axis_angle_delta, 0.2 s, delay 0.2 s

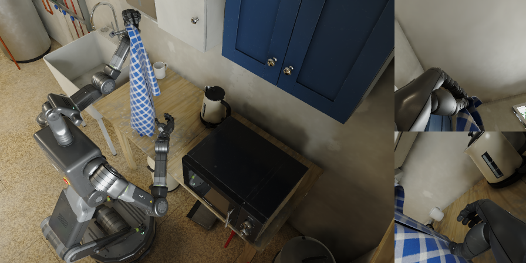R 505 -26 989, 21 97 -14, 97 -22 -9, 45, tips 15 17 125, 21 77 125, 4 77 125, -13 78 122, -27 79 109. L 500 87 1545, -44 -86 26, -12 -23 -97, 0, tips 17 -40 125, 22 -52 126, 8 -49 125, -13 -47 122, -27 -49 109. Camera -132 -910 2261, 44 42 -80, 68 -73 0

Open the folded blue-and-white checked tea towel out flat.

right position: 1.2 0.5 -1.0; rotation: 0.04 0.12 -0.99 0.5; gripper: 4.6; thumb: 0.0 0.0 -0.1; index: 0.0 0.0 0.0; middle: 0.0 0.0 0.0; ring: 0.0 0.0 0.0
left position: 1.0 -0.5 -0.7; rotation: 0.02 0.02 1.00 3.6; thumb: 0.3 -3.9 -2.2; index: -0.3 2.5 -1.2; middle: -0.3 1.1 -0.6; ring: 0.0 -0.1 0.0
